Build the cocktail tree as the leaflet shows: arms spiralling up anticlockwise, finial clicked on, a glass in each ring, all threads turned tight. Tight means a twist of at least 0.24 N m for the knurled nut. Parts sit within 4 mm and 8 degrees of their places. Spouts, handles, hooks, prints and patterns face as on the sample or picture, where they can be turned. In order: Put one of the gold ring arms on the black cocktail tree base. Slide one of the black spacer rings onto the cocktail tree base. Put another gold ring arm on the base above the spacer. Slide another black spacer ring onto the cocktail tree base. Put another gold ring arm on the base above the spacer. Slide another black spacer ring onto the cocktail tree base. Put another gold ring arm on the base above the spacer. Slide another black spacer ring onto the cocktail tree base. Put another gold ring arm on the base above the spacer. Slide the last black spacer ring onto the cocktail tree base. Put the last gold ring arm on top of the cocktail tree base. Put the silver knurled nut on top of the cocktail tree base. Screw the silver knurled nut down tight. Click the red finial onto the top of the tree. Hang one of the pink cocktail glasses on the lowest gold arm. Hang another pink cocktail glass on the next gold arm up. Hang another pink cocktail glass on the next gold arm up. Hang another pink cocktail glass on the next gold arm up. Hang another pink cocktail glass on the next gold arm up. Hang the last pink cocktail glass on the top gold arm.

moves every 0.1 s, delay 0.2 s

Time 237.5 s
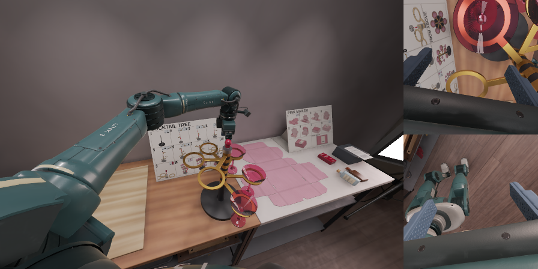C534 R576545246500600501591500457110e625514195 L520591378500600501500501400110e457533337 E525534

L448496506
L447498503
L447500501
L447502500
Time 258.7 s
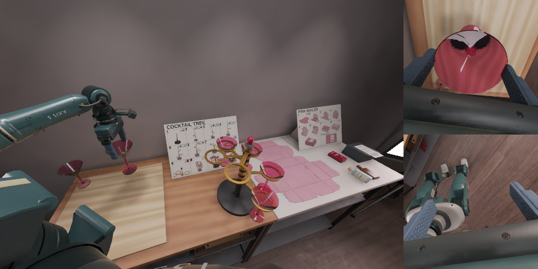C534 R576545246500600501591500457110e626515195 L421584359500600500514500401097e381538296 E525534

L548478500500502499500
L547478499500502499500e520489526
L547479498500503500500e522486526
L548478497500503500500e525484526
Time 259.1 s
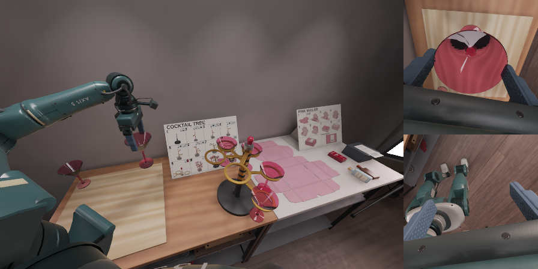C534 R576545246500600501591500457110e626515195 L445573359500600500510500401097e389534308 E525534

L547479496
L547479496500502499500
L547480495
L548480495500502500500
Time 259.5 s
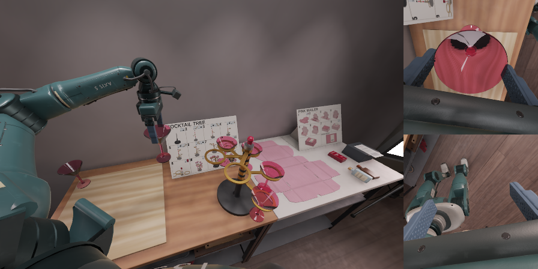C534 R576545246500600501591500457110e625514195 L463565358500600500507500400097e401527319 E525534

L549482495500503500500
L549484495
L550486495500502500500
L550489495500503500500e543486513
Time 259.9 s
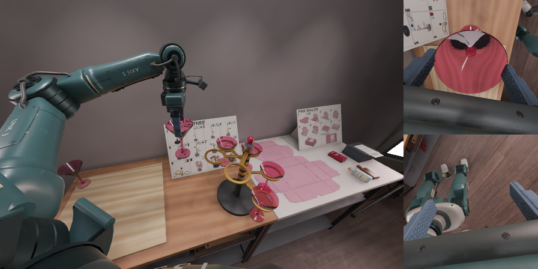C534 R576545246500600501591500457110e625514195 L485557355500600500504500400097e418521328 E525534

L549495495e540488509
L545500496501502499500
L534504498
L523505499500501499500
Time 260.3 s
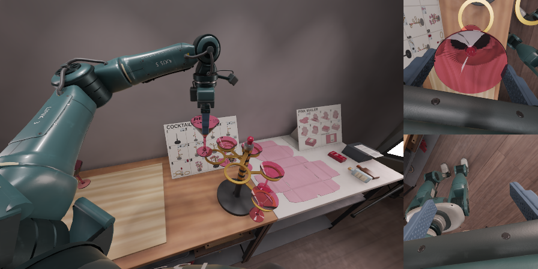C534 R576545246500600501591500457110e625514195 L508554353500600500500500400097e436516333 E525534

L511503500
hold
hold
L499505500500500501500
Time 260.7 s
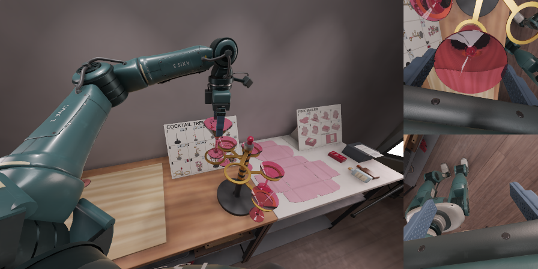C534 R576545246500600501591500457110e625514195 L513556353500600500500500400097e442516334 E525534

L499511500
L499514500
L499516500
L500524500
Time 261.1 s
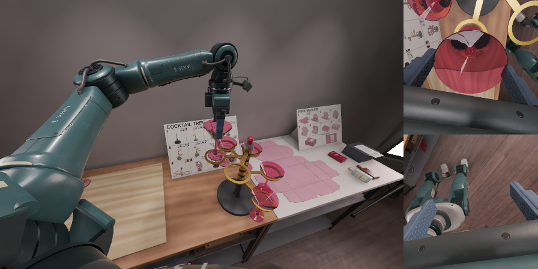C534 R576545246500600501591500457110e625514195 L512560353499600500500500400097e441518334 E525534

L500533500
L500540500
L500542500
L500536499
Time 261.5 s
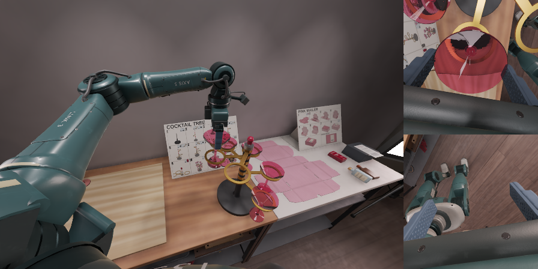C534 R576545246500600501591500457110e625514195 L512574353499600500500500400097e440525336 E525534

L500528499
L500519500
L500512500
L500506500
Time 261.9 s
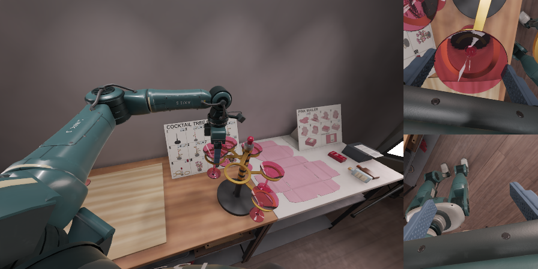C534 R576545246500600501591500457110e625514195 L512587353499600500500500400097e440531337 E525534

hold
hold
L499501500499500500512
L500500500
L500501500
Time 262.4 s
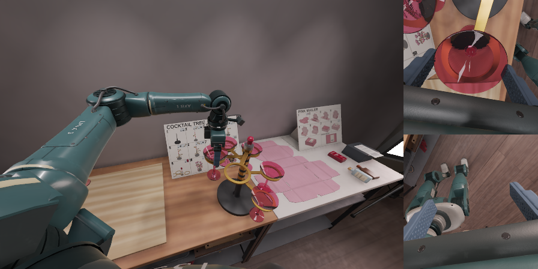C534 R576545246500600501591500457110e625515195 L512588353500600500500500400097e440531337 E525534

L500499500
L500491500
L498483500e500489499
L492482500500498500500
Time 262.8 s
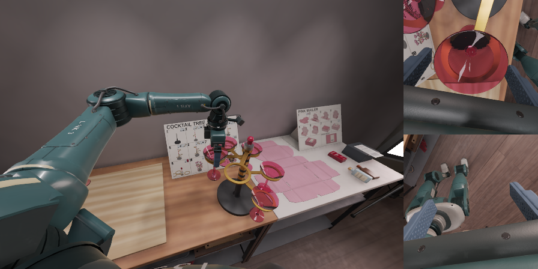C534 R576545246500600501591500457110e625514195 L512588353499600499500499400109e440531337 E525534

L483485501500496500500
L468491502500494500500
L455496503500493500500
L449499503500492500500
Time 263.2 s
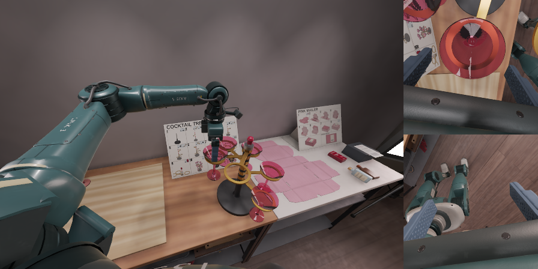C534 R576545246500600501591500457110e625514195 L504581353500600499505499400109e432528335 E525534

L448500503500492500500
L447501503500492500500
L448501503500492500500
L448502503500492501500
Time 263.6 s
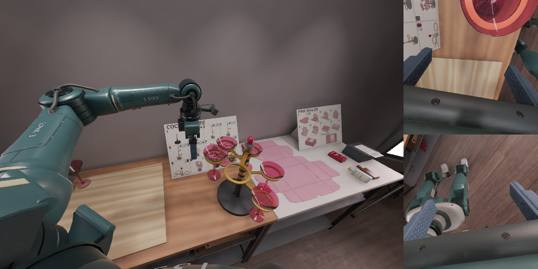C534 R576545246500600501591500457110e625515195 L484581355500600500516499401109e412530327 E525534

L447503503500492501500
L447503503500491500500
L447503503500491500500
L447503504500492501500
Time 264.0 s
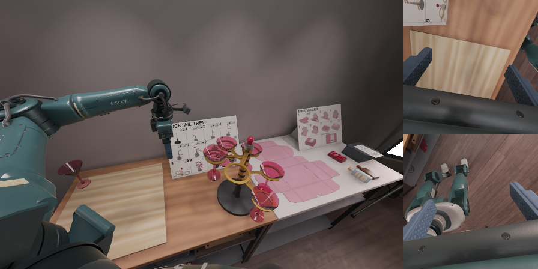C534 R576545246500600501591500457110e625515195 L458582356501600500530500405109e395533315 E525534

L447504504500492501500
L448504503500491500500
L447504503500491500500
L447505504500492501500
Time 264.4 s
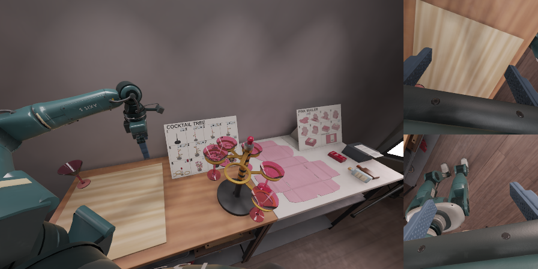C534 R576545246500600501591500457110e625515195 L437583357500600500541500409109e384537302 E525534

L447505504500491501500
L448505504500491500500
Re500500501 L448505504500491500500e492506483
L447505504500491501500
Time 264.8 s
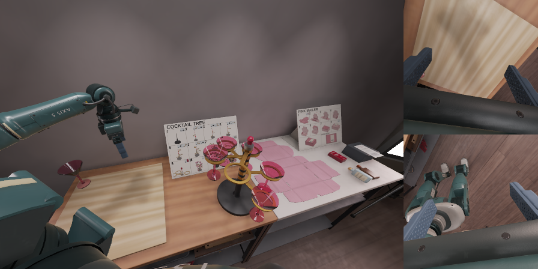C534 R576545246500600501591500457110e625514195 L414585359500600500553499415109e379538292 E525534

L448505504501492501500
L449505503500492501500
L453504502500492500500
L464503502500494500500
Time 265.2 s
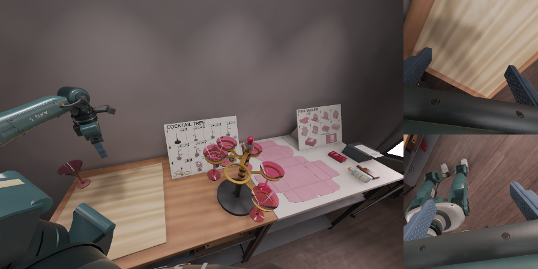C534 R576545246500600501591500457110e626515195 L390588360500600500563500423109e377540287 E525534

L476501501500496501500
L488500501
hold
hold
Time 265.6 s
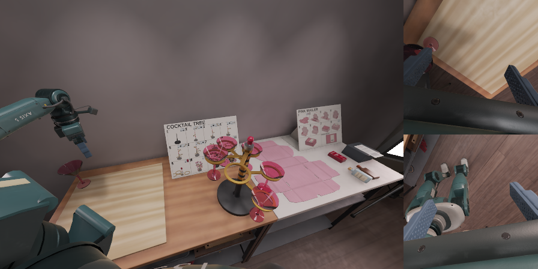C534 R576545246500600501591500457110e626515195 L376589361500600499570499428109e377540286 E525534

hold
hold
L501500500
hold
hold
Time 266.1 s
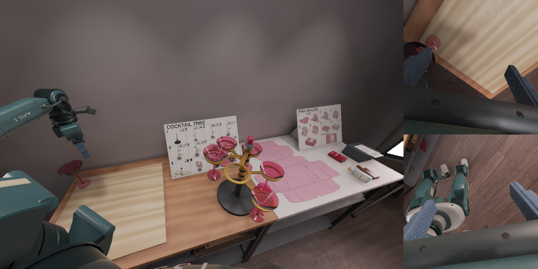C534 R576545246500600501591500457110e626515195 L376589361500600500570500428109e377540286 E525534

hold
B499501500
B494507500
L500500500 B488514500
B482521500
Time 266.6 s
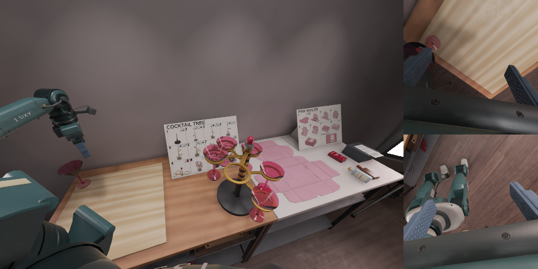C534 R576545246500600501591500457110e624515195 L376589361500600500570500428109e375540286 E525534

B478527500
B475530500
B473531500
B473531500
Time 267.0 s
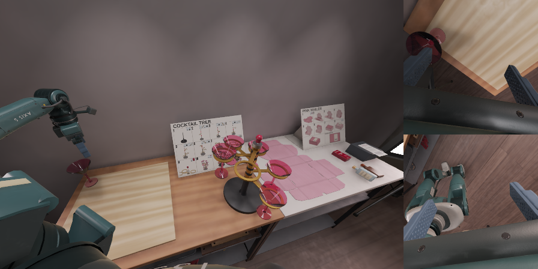C534 R576545246500600501591500457110e623515195 L376589361500600500570500428109e374540286 E525534

B475530500
B478526500
B482521500
B488514500
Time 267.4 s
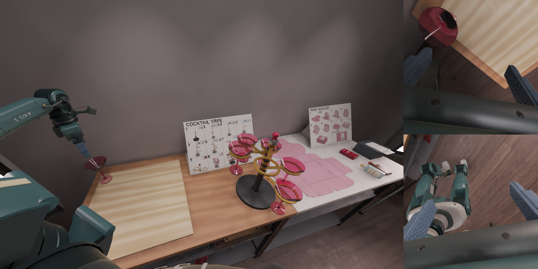C534 R576545246501600501591500457110e626515195 L376589361500600500570500428109e377540286 E525534

B494507500
L502499501500499500500
hold
hold
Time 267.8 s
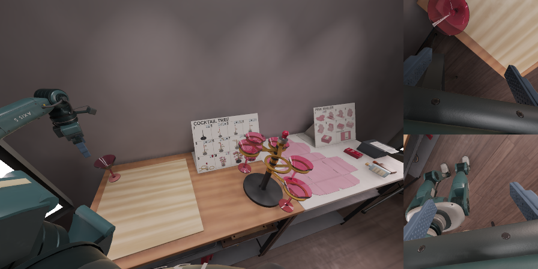C534 R576545246501600501591500457110e626515195 L376589361500600500570500428109e377540287 E525534

hold
hold
hold
L500501501
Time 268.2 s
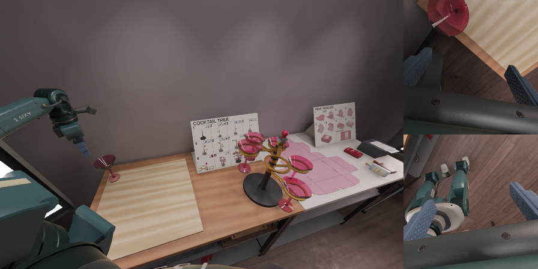C534 R576545246500600501591500457110e626515195 L376589361500600500570500429109e377540286 E525534

L499508505
L497517511
L495530519
L494539524
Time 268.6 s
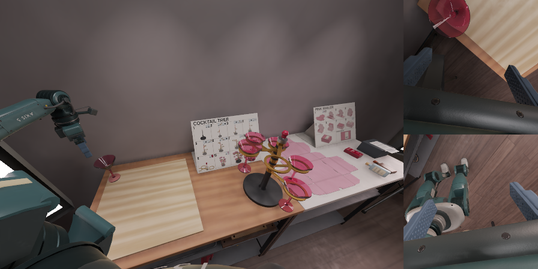C534 R576545246500600501591500457110e626515195 L376592364500600500570500429109e378539289 E525534

L493543527
L493542527
L495533521501501500500
L496522514
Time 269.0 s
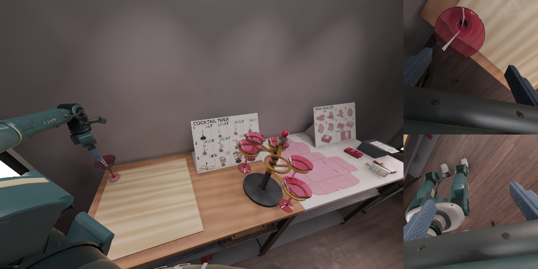C534 R576545246500600501591500457110e626515195 L373610375500600499570499429109e385539303 E525534

L498511507
hold
hold
hold
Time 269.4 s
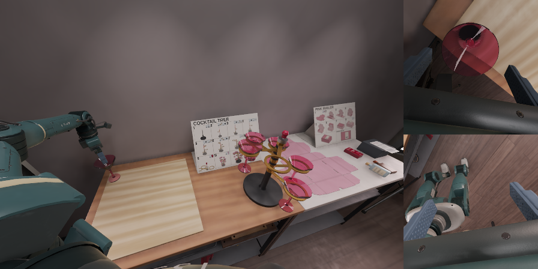C534 R576545246500600501591500457110e626515195 L372616378500600500570500428109e389541308 E525534

L499507500
L499515500
L500519500
L500520501
L500518500
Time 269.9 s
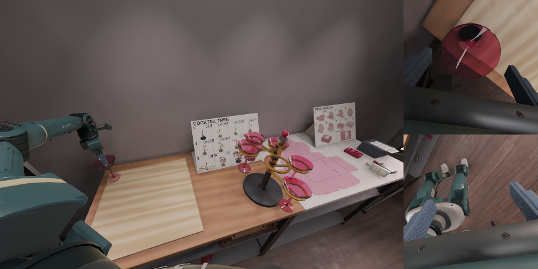C534 R576545246500600501591500457110e626515195 L372620378500600500570500428109e390543310 E525534

L500515500500500500497
hold
L500501500500500500497
L500500500
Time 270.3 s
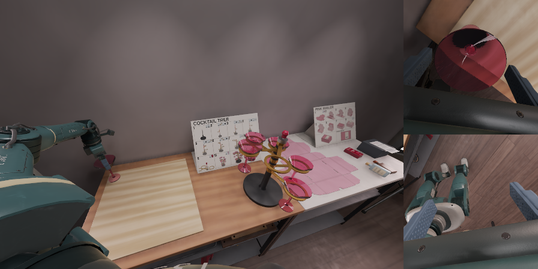C534 R576545246500600501591500457110e626515195 L372627379500600500570500428106e392545312 E525534

L500501500500500500497
hold
L500500500500500500497
hold
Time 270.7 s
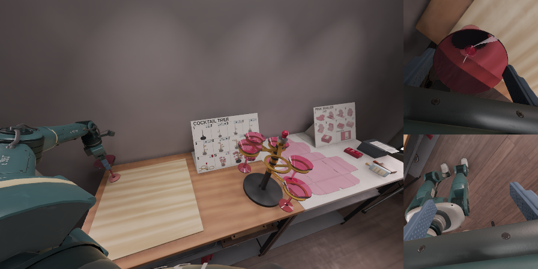C534 R576545246500600501591500457110e626515195 L372628379500600500570500428101e392545312 E525534

L500500500500500500497
hold
L500500500500500500497
hold
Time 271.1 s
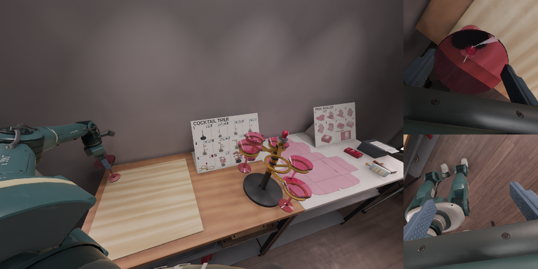C534 R576545246500600501591500457110e626515195 L372628379500600500570500428095e392545312 E525534

hold
L500490500
L501479500
L505470500
L513465498500502500500
L526465496
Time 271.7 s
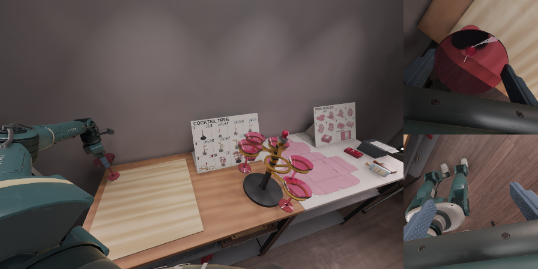C534 R576545246500600501591500457110e626515195 L372622378500600500570500428095e390542309 E525534

L539468495500502500500
L546472494500503500500
L547474494500503500500
L548475494500502500500
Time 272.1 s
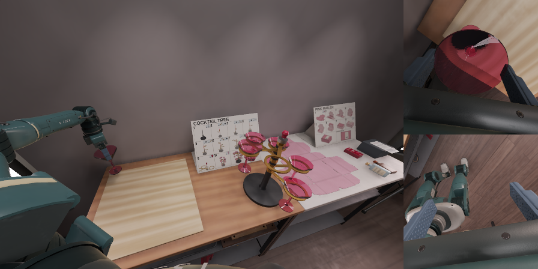C534 R576545246500600501591500457110e626515195 L386607377500600500567500426095e385539302 E525534

L549476494500502499500
L550477493499503499500
L550477493499503499500
Re500500499 L549478493500502500500e508493511
